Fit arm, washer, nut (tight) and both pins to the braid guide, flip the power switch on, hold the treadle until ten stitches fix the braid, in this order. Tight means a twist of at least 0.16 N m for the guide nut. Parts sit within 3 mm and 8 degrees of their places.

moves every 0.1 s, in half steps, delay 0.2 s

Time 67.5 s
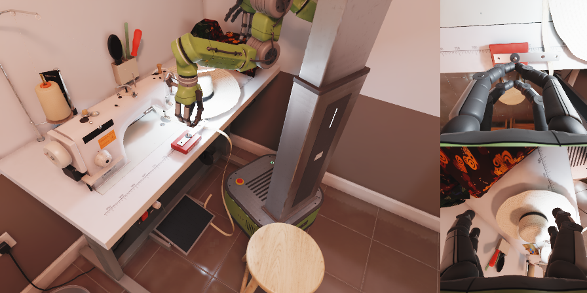C543 R526614560467594509541523412126t518426647i518574647m482574647r482426647e612591535 L482652439499600500557501582000t518508646i518495646m482494647r482506647e544605483

L502508501499500502500t500497499r500495497
hold
Lm500505498
Li500504498
hold
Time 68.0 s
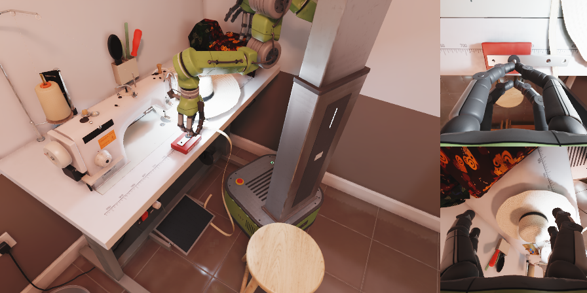C543 R526614560467594509541523412126t518426647i518574647m482574647r482426647e612591535 L483659439500600500555500584000t518508646i518495646m482494647r482506647e545605484

Lr500495498
hold
Lt500498499
L500484500500502500500t500500499i500501499m500501498r500499498
L498458501t500508500i500491500m500491500r500509500
L491434503497508503500t500516500i500481500m500481500r500519500
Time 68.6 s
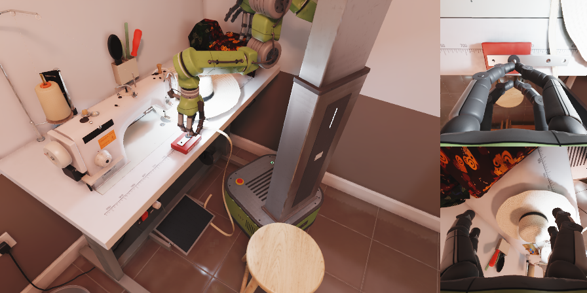C543 R526614560467594509541523412126t518426647i518574647m482574647r482426647e612591535 L483659439500600500555500584000t518508646i518495646m482494647r482506647e545605484

L479418506493518508500t500517501i500479501m500480501r500520501
L473408506493526510500t500511500r500514500
L469404507491528510500i500493500m500494500
L468404509490528512500
L465404510492528512500r500500501
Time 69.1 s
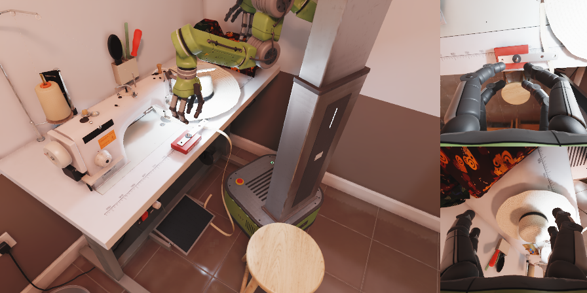C543 R526614560467594509541523412126t518426647i518574647m482574647r482426647e612591535 L478641440494600496565507576033t518525647i518476647m482475647r482525647e543605482

L462408515493528510500t500499500r500499500
L456414522490530512500
L446426532490532512500m500501500
L435440541493534508500i500501500r500499500
L428460551498534506500
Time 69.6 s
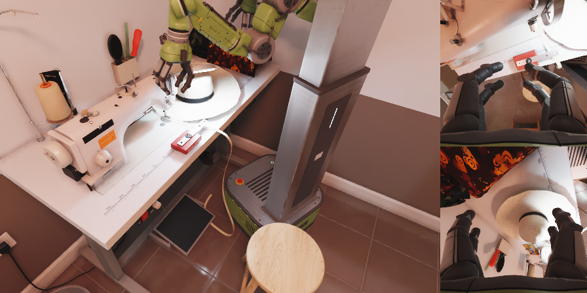C543 R526614560467594509541523412126t518426647i518574647m482574647r482426647e612591535 L468616444482598490581520555035t518525646i518474647m482474647r482526647e537597478

L422476558499532504500
L421488561499530504500
L420496563499530504500
L420500563499530504500
L420500563499530504500
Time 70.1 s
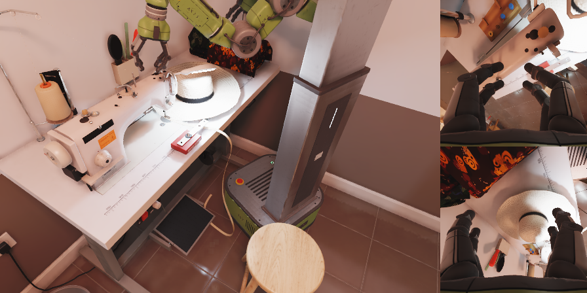C543 R526614560467594509541523412126t518426647i518574647m482574647r482426647e612591535 L448607458475597493593526527034t518525646i518475646m482475647r482525647e524592474

L420506555499532504500
L421518545499534504500
L425532525500534500500
L430544504498534493500
L439558481497532489500
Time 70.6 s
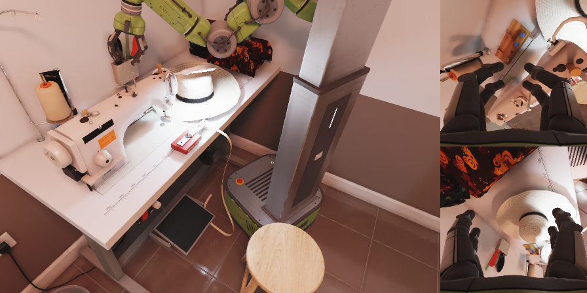C543 R526614560467594509541523412126t518426647i518574647m482574647r482426647e612591535 L425609474473596499596527499034t518525646i518475646m482475647r482525647e506593476

L449568463496528486500
L455576450496526484500
L461578444496526486500
L463578443496526486500
L463578443496524486500
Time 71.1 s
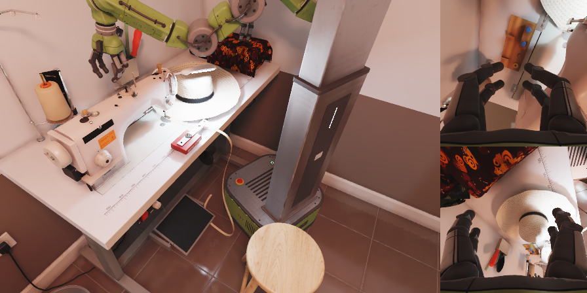C543 R526614560467594509541523412126t518426647i518574647m482574647r482426647e612591535 L409626469485599502594514470034t518525646i518475646m482475647r482525647e491590473

L466578448497522489500
L470580453497520491500
L481570467497514495500
L495554484
L502534494499500502500
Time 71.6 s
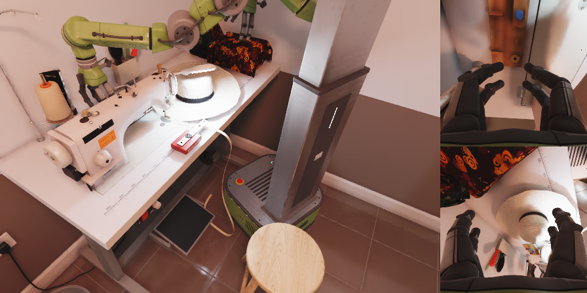C543 R526614560467594509541523412126t518426647i518574647m482574647r482426647e612591535 L399647456500600501586501449034t518525646i518475646m482475647r482525647e476581467

L505512497
hold
hold
L501502498
L503522497
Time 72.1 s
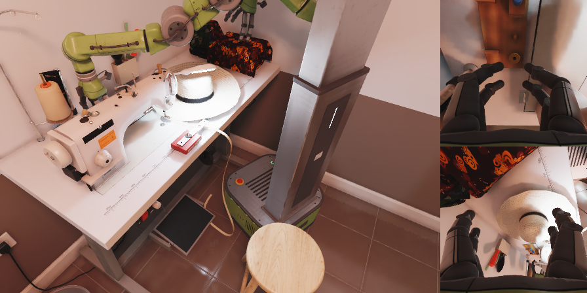C543 R526614560467594509541523412126t518426647i518574647m482574647r482426647e612591535 L399656454500600500585500447034t518525646i518475646m482475647r482525647e474579466

L507542498
L507550498
L502546499
L501538498
L502526501e456438493
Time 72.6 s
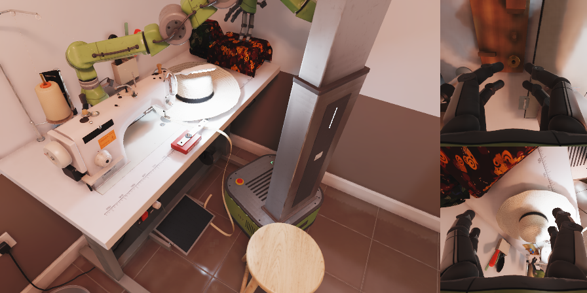C543 R526614560467594509541523412126t518426647i518574647m482574647r482426647e612591535 L399664453500600500585500447034t518525646i518475646m482475647r482525647e471577466

L504512501e470454495
hold
hold
Li500499500
Lt500498500i500502500m500502500r500497500
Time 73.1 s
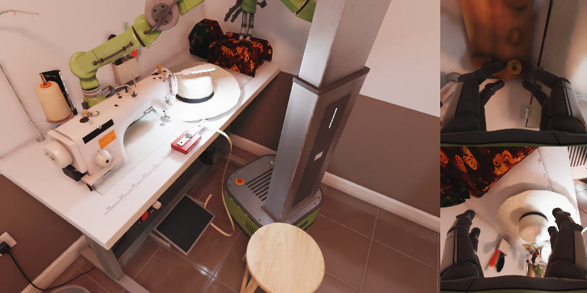C543 R526614560467594509541523412126t518426647i518574647m482574647r482426647e612591535 L399670453500600500585500447033t518525646i518476646m482475646r482525647e464567464

Lt500496500i500504500m500505500r500495500
L506498500t500496500r500499500e508512502
Lt500496500i500504500m500505500e508514502
Lt500496500i500504500m500505500
Lt500496500i500504500m500505500
Lt500496500i500504500m500505500
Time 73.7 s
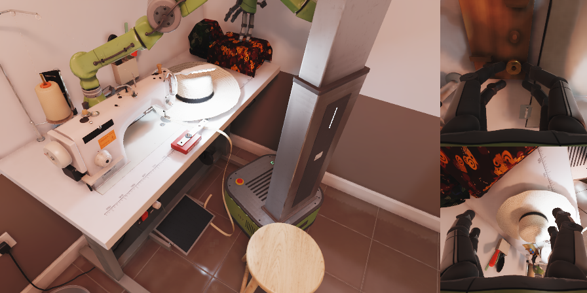C543 R526614560467594509541523412126t518426647i518574647m482574647r482426647e612591535 L399670453500600500585500448026t518521646i518479646m482479646r482524647e465569464

Lt500501500i500499500m500505500
Lm500505500
Lm500505500
Lm500505500
Lm500505500
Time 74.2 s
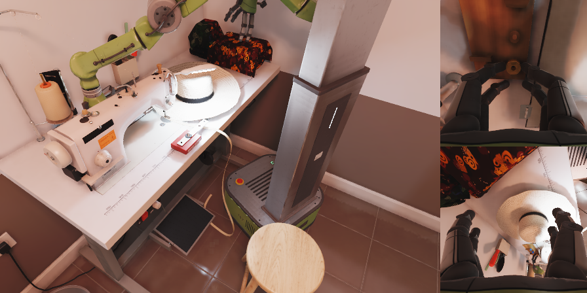C543 R526614560467594509541523412126t518426647i518574647m482574647r482426647e612591535 L399670453500600500585500448024t518519647i518480646m482486646r482524647e465569464

Lm500505500
Lm500505500
Lm500505500
Lt500497499i500504499m500503498r500495499
Lt500492498i500511497m500508496r500488497
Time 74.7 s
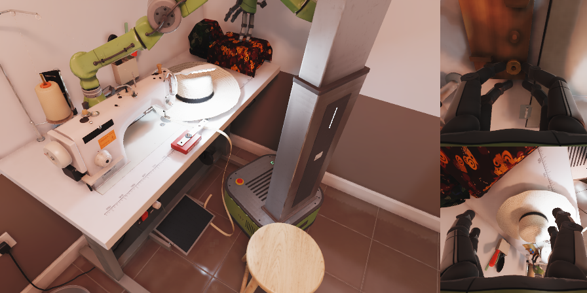C543 R526614560467594509541523412126t518426647i518574647m482574647r482426647e612591535 L399670453500600500585500447024t518520647i518480646m482492646r482524647e465569464

Lt500488496i500517494m500513492r500482494
hold
Lt500489496i500517494m500509496r500489496
Lm500507497
hold
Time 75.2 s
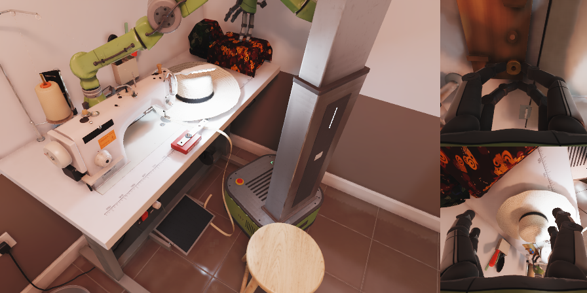C543 R526614560467594509541523412126t518426647i518574647m482574647r482426647e612591535 L399670453500600500585500448019t518517646i518482646m482502642r482514644e465569464

L502494501e504506501
L502482501e524536505
L504466499
L506460500
L504464499
L502478499
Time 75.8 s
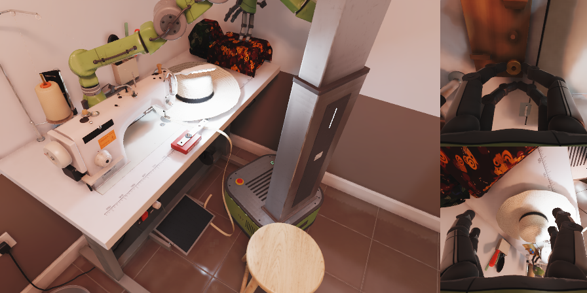C543 R525614560467594509541523412126t518426647i518574647m482574647r482426647e612591535 L399667453500600500585500447019t518518646i518482646m482502642r482514644e470576465

hold
hold
L502498501
hold
hold
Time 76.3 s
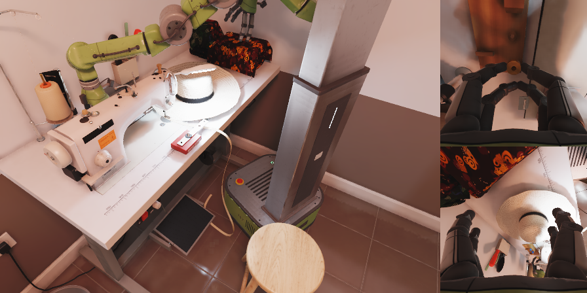C543 R526614560467594509541523412126t518426647i518574647m482574647r482426647e612591535 L399663453500600500585500447019t518518646i518482646m482502642r482514644e472578466

hold
L504496501
hold
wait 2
L508472507501496502500
L516444515501492504500
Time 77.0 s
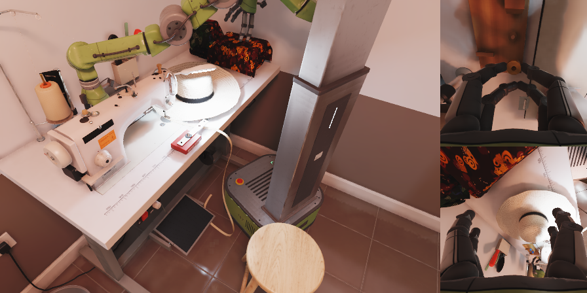C543 R526614560467594509541523412126t518426647i518574647m482574647r482426647e612591535 L399662453500600500585500447019t518518646i518482646m482502642r482514644e472578466

L527424529501486509500
L533414542503482511500
L538410547505478512500
L537410549504478514500
L535410548504478514500
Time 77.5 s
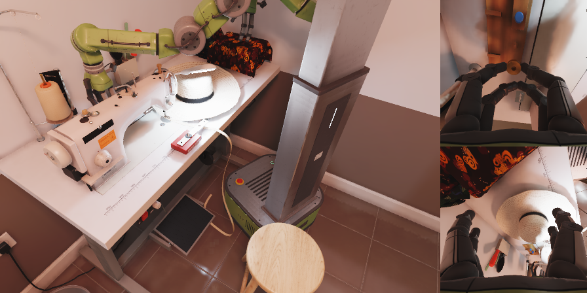C543 R526614560467594509541523412126t518426647i518574647m482574647r482426647e612591535 L403648459494600501590506456019t518518646i518482646m482502642r482514644e484588469

L536410547505478512500
L539410543507476512500
L545412539506474514500
L557418526505472512500
L569428508505470510500
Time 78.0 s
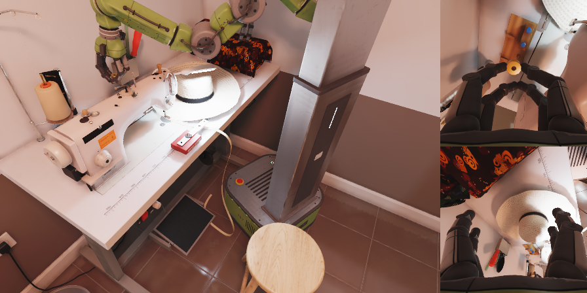C543 R526614560467594509541523412126t518426647i518574647m482574647r482426647e612591535 L412624472480598502595520476019t518518646i518482646m482502642r482514644e496593474

L578446484505468506500
L582464464502466501500
L583482448501466496500
L584492438501468496500
L586498432503468497500
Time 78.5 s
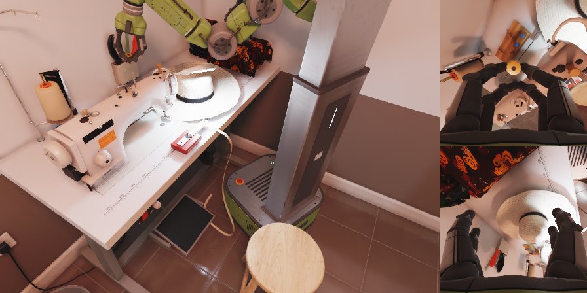C543 R526614560467594509541523412126t518426647i518574647m482574647r482426647e612591535 L430607471471596498596529504019t518518646i518482646m482502642r482514644e510594475

L586500432503468497500
L585506434501468496500
L584516436502466494500
L580532443502466492500
L573548451502466492500
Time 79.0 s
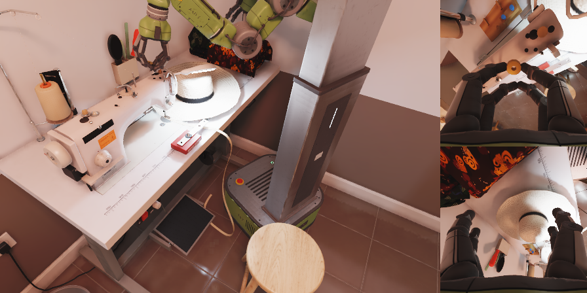C543 R526614560467594509541523412126t518426647i518574647m482574647r482426647e612591535 L452607454474596493591527533019t518518646i518482646m482502642r482514644e528592475

L564564461505466489500
L557576470509466486500
L548588479510468486500
L541596488510470486500
L536598490510470486500
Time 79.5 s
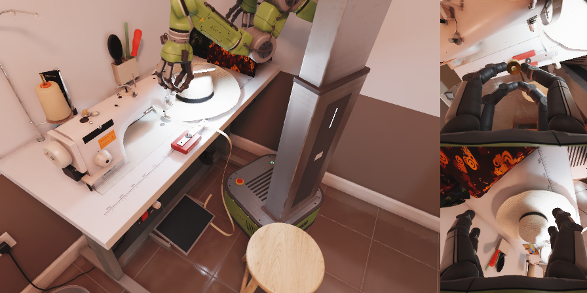C543 R526614560467594509541523412126t518426647i518574647m482574647r482426647e612591535 L471621442485598491578517561019t518518646i518482646m482502642r482514644e539598479

L536596490508472488500
L532594491507474490500
L526588496507480492500
L515570498504488495500
L507548498
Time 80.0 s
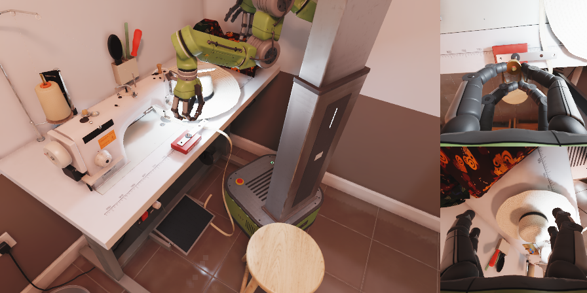C543 R526614560467594509541523412126t518426647i518574647m482574647r482426647e612591535 L481647439498600498559502580019t518518646i518482646m482502642r482514644e543605483

L502524499
hold
hold
L502498501
hold
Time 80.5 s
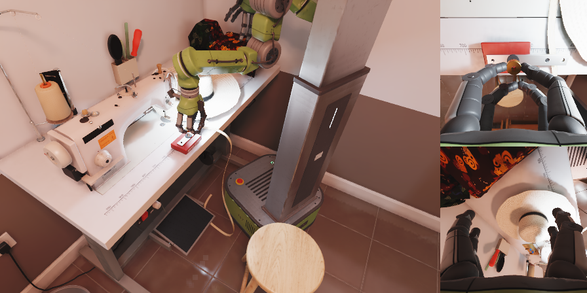C543 R526614560467594509541523412126t518426647i518574647m482574647r482426647e612591535 L483659439501600500555500583019t518518646i518482646m482502642r482514644e545605484

hold
hold
L500500500
hold
Lt500488496i500515495
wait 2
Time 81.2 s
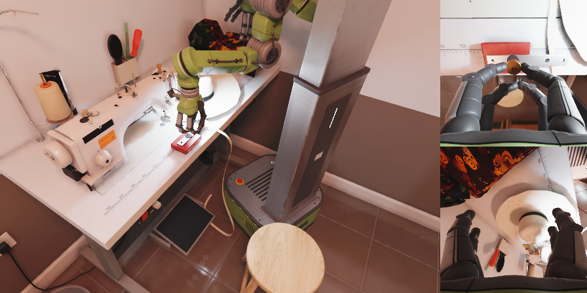C543 R526614560467594509541523412126t518426647i518574647m482574647r482426647e612591535 L483659439500600500555500583019t518518646i518482646m482502642r482514644e545605484

L501506498
L501512498
L501512498
L500512500
L502512501
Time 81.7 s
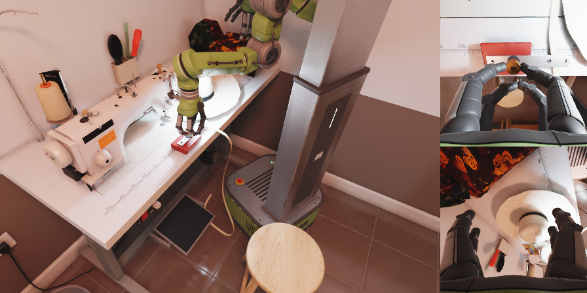C543 R526614560467594509541523412126t518426647i518574647m482574647r482426647e612591535 L483661439501600500555500583019t518517646i518482646m482502642r482514644e545605484

L502512501
hold
L500504500
hold
hold
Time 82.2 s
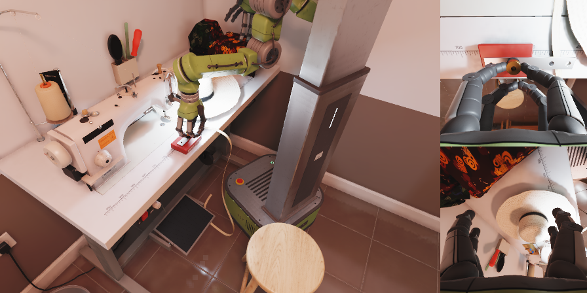C543 R526614560467594509541523412126t518426647i518574647m482574647r482426647e612591535 L483663439500600500555500583019t518517646i518482646m482502642r482514644e545606484

hold
hold
hold
hold
Lt500493497i500510497m500504498r500495498
